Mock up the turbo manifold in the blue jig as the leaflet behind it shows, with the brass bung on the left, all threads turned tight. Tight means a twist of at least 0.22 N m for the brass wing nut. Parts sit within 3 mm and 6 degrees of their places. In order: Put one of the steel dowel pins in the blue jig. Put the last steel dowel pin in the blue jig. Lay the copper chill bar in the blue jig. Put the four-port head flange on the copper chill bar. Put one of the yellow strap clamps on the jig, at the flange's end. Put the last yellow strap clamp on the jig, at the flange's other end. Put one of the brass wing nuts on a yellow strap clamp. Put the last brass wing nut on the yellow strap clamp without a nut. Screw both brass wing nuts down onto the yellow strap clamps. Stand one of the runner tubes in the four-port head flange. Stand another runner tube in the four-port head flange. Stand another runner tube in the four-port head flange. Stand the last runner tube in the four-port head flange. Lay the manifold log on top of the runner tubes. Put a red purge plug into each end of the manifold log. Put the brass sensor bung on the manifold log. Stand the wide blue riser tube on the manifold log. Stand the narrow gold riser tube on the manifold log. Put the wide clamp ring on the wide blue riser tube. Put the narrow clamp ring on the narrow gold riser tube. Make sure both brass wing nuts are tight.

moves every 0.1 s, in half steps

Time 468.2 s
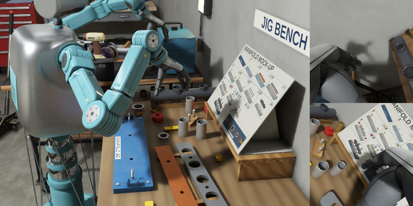C525 R514611519500600500587500549096t515488623i521606624m504606625e460614469 L501596632500600500413500451096t515512623i521394624m504394625e432564674

hold
Re504506505
Re513516514
Re520524519
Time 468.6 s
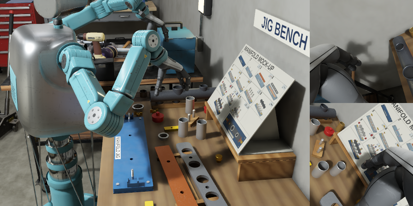C525 R514611519500600500587500549096t515488623i521606624m504606625e462616470 L501596632500600500413500451096t515512623i521394624m504394625e432564674

Re522526523
Re523526525
Re525524526
Re524524528
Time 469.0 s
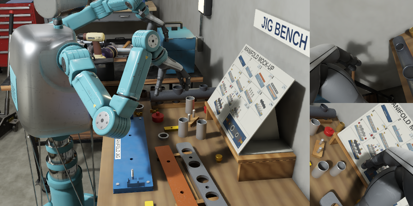C525 R514611519500600500587500549096t515488623i521606624m504606625e466621475 L501596632500600500413500451096t515512623i521394624m504394625e432564674

hold
hold
hold
hold
hold
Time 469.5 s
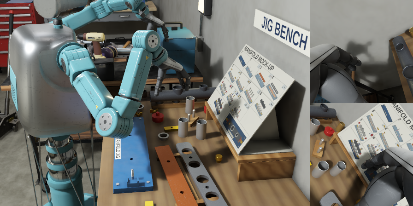C525 R514611519500600500587500549096t515488623i521606624m504606625e468623478 L501596632500600500413500451096t515512623i521394624m504394625e432564674

R511512523500492500500t500504501i500496501m500496500
R524524550500484500500t500510501i500490501m500490500e505490496
R534534574500476500500t500510501i500488501m500488500
R539540587500472500500t500512500i500488500m500488500
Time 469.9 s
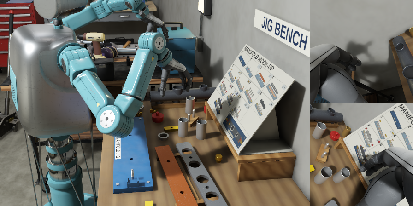C525 R519615528500600499581501558085t515497624i521596626m504597625e469620477 L501596632500600500413500451096t515512623i521394624m504394625e432564674

R542544593501470498500t500512500i500489500m500488500
R541544595503468499500t500512500i500489500m500488500
R542544593503468499500t500513500i500489500m500488500e541468521
R543544592503470499500t500511500i500489500m500488500e551500546
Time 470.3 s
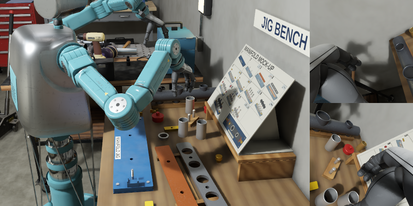C525 R527625547499600499566501575056t515511624i521582626m504582625e476612479 L501596632500600500413500451096t515512623i521394624m504394625e432564674

R544544594503470499500t500510500i500488500m500488500e558532572
R545544597503468499500t500509500i500489500m500489500
R544546599501468498500t500509500i500494500m500495500
R541548595501468498500t500503500i500497500m500496500
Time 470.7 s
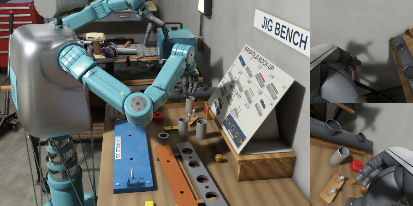C525 R536634567499600499548501588031t515523625i521568626m504569625e488619496 L501596632500600500413500451096t515512623i521394624m504394625e432564674

R536560583501468498500t500503500
R532572570501470498500t500505499i500495499m500497499
R519578546501474498500t500502500i500499500m500499500
R511570523501480498500
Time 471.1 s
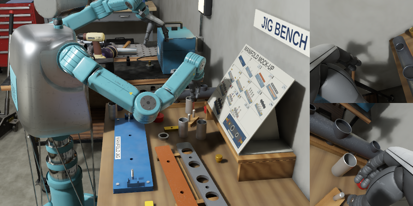C525 R543648581499600499528501596024t515527624i521565625m504567625e492625510 L501596632500600500413500451096t515512623i521394624m504394625e432564674

R504544506i500502500m500501500
hold
R500502500
hold
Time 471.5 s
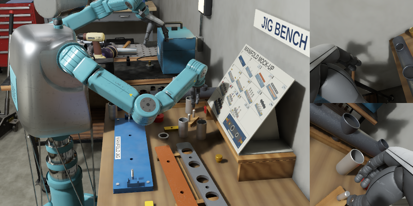C525 R543654582500600500524500597026t515526625i521567625m504567625e492627511 L501596632500600500413500451096t515512623i521394624m504394625e432564674

hold
R500520500
R500540500t500504500i500498500m500498500
R500548500t500503499i500499500m500500501
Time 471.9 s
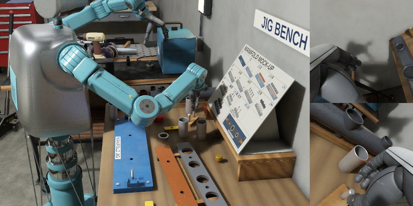C525 R543660582500600500524500597023t515528625i521566625m504567625e491629511 L501596632500600500413500451096t515512623i521394624m504394625e432564674

R500540500t500507498i500496499m500498499
R499524502t500502500i500497500m500497500
Rt500503500i500498500m500498500
Rt501506499i500497499m500498500
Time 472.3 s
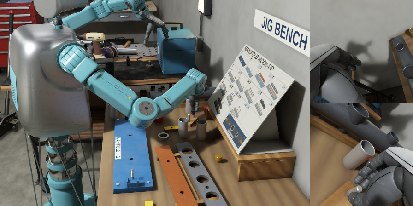C525 R543664583500600500524500597017t515532624i521563625m504564625e489631511 L501596632500600500413500451096t515512623i521394624m504394625e432564674

Rt500501500i500497500m500497500
Rt500501501m500495500
Rt499500501i500498501
Rt500502500i500496500m500495500
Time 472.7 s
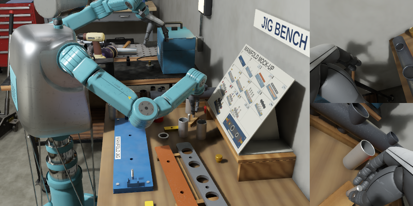C525 R543664583500600500524500597011t515534624i521560625m504560625e489631511 L501596632500600500413500451096t515512623i521394624m504394625e432564674

Rt500504500i500496500m500495500
Rt500504500i500495500m500495500
Rt500499500i500495500m500495500
Rt500502499i500499499m500499499
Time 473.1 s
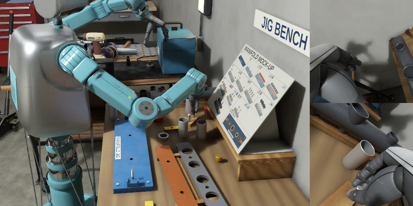C525 R543664583500600500524500597006t515534625i521556626m504555626e489631511 L501596632500600500413500451096t515512623i521394624m504394625e432564674

Rt501508497i500497498m500499498
Rt501515495i499495497m500499498
Ri499493498m500497499
Rm500496499
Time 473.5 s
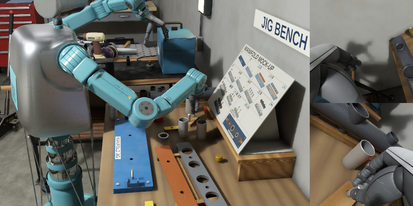C525 R543664583500600500524500597003t515538623i521557625m504556625e489631511 L501596632500600500413500451096t515512623i521394624m504394625e432564674

Rt501510497i500492497
hold
hold
R500474500
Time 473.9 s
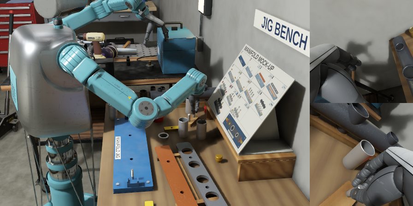C525 R543664583500600500524500597002t515538624i522555625m504556625e489631511 L501596632500600500413500451096t515512623i521394624m504394625e432564674

R500448500
R500432500
R500428500i499495498m501495497
R500430500t500510497m501493497
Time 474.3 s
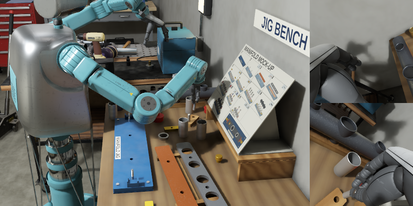C525 R543649583500600500524500597000t517540623i521552623m504557626e492626512 L501596632500600500413500451096t515512623i521394624m504394625e432564674

R500438500
R500464500t498508497i500497499
hold
R500500500
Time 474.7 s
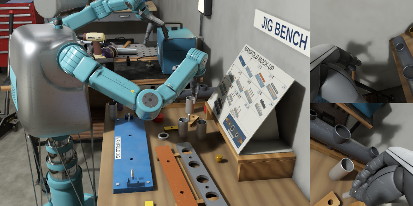C525 R543643583500600500524500597000t517540623i521551623m504557626e494623513 L501596632500600500413500451096t515512623i521394624m504394625e432564674

hold
hold
B500500497
Rt497508497m501492496 B499498489
B497496478
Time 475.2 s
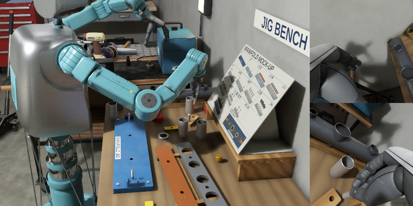C525 R543643579500600500526500596000t517540623i521551623m504557626e493623511 L502596630500600500412500453096t515512623i521394624m504394625e433564673

B495495467
B493493456
B492491447
B492490439
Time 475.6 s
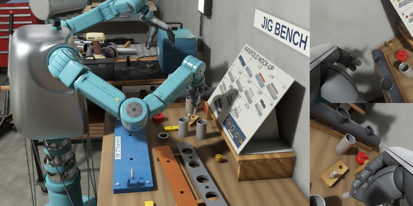C525 R540643552500600500540500592000t517540623i521551623m505557626e483623493 L507596608500600500406500466096t515512623i521394624m504394625e444564662

B491490432
B490489428
Rt496508497 B489489425
B489489424
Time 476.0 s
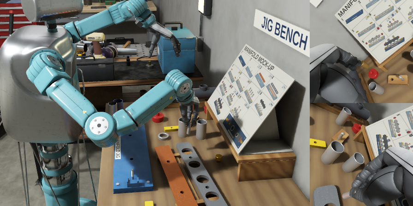C525 R529643511500600500560500580000t517539623i521551623m505557626e460623468 L508596573500600500401500488096t515512623i521394624m504394625e459564641

B489488424
B489488427
Rt496504498i499500500 B490489431
Rt497501499i500502501m500494497 B491491437
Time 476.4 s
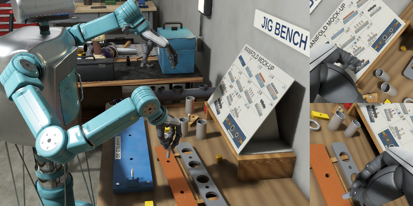C525 R508643474500600500576500565001t516538624i521551623m505557626e431623447 L502596539500600500401500510096t515512623i521394624m504394625e469564616

B492492444
Rt498504499m500495498 B494493453
B495494463
B496496474
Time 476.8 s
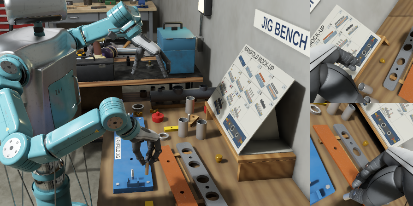C525 R492643455500600500584500554003t516537624i521553624m504556626e410623438 L495596520500600500403500523096t515512623i521394624m504394625e473564599

B498498485
hold
hold
hold
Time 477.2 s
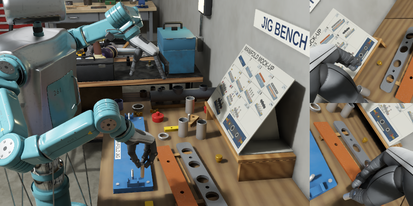C525 R490643453500600500585500553002t516537624i521553624m504557626e406623437 L494596518500600500403500525096t515512623i521394624m504394625e474564596

hold
hold
hold
R493502528500502500500 L513514518t500499500i500501500m500502500
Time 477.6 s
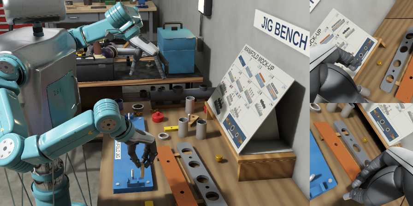C525 R490643453500600500585500553002t516537624i521553624m504557626e406623437 L494596518500600500403500525096t515512623i521394624m504394625e474564596

R485504560500504500500 L528530537t500493501i500507501m500507500
R479508586500504500500 L544546554t500488501i500512501m500512500
R476508596500504500500t498505499i500499500 L552554565t500485501i500514501m500512500
R474508599500506500500t498507498m500494497 L555558568t500487500i500512500m500512500
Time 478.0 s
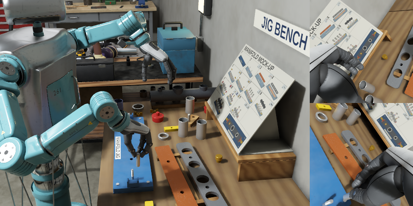C525 R485644471500600499587500550002t516537624i521552624m504557626e405627438 L504606530500600500403500525075t515498625i521409626m504407625e477570607

R473508601500506500500t498508498i500498499 L555558568t500488500i500511500m500512500
R473510601502506501500t498509497i499497499m500493497 L557558569t500487500i500511500m500512500e506534568
R475514597502506501500t498509497m501492496 L557558569500498500500t500487500i500511500m500512500e501530564
R480534584500506500500t498510497i500497499 L554558570t500489500i500512500m500512500
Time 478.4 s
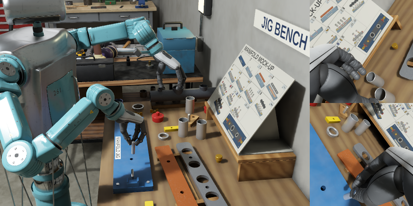C525 R480647492500600500589500546000t516539624i520551624m504557626e407633443 L516618545500600500403500524045t515483624i521423626m504422625e479578622

R483554565500504500500m501491496 L554556570t500491500i500512500m500512500
R489558539i500497499 L555558568t500493500i500506500m500505500
R496550516502502501500t497506498i499500500m500492497 L555558568t500497500i500504500m500505500
R499530502t498503499i500502501m500494497 L555560568t500500499m500501500
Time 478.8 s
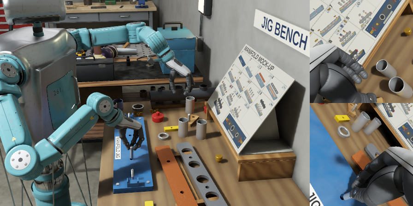C525 R478658499500600500590500544000t516538624i520551624m504557626e405639448 L527631560500600500403500524029t515476625i521432626m504431625e478586633

L554562566t500494498i500507498m500504499e489526539
L545572557t500498500i500501500m500501500
L536582543t500495499i500503499m500502499
L522582527t501489497i500507498m500504498
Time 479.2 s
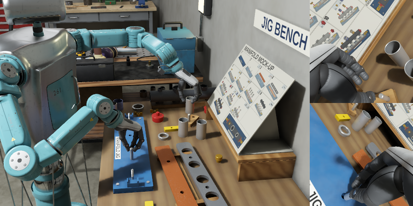C525 R478659499500600500590500544002t516538625i521552624m504556626e404639448 L536647571499600500403499524022t515471623i521436625m504433625e476593640

L511570514t500501500i500498500m500500501
R500500500498500499500 L502542505t499505502m500499501
Lm500498501
Lt500503501
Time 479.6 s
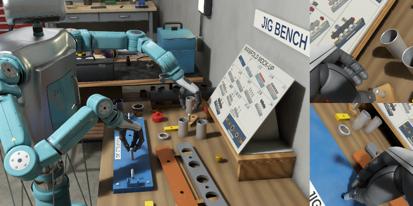C525 R478659499500600499590500544002t516538625i521552624m504556626e405639448 L537654572500600500403500524026t515474624i521433625m504433625e475598640

hold
hold
R499500506498500499500
R496500512495500497500
R497498510
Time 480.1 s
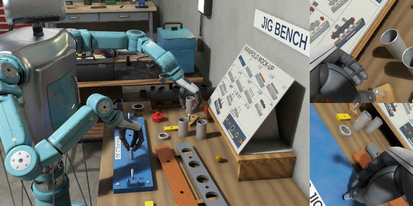C525 R478659500501600498590500544002t516538625i521552624m504556626e405640448 L537654572500600500403500524026t515474624i521433625m504433625e475598640

R498498504
R500504500 L501500498
R500508500
R500508500
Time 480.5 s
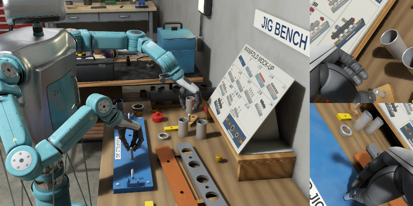C525 R478660501501600497590500544002t516538625i521552624m504556626e405640449 L537654571500600500403500524026t515474624i521433625m504433625e475598640

R500508500
R500510500
R500512500t497506498m501495498
Rt497507497i500499499
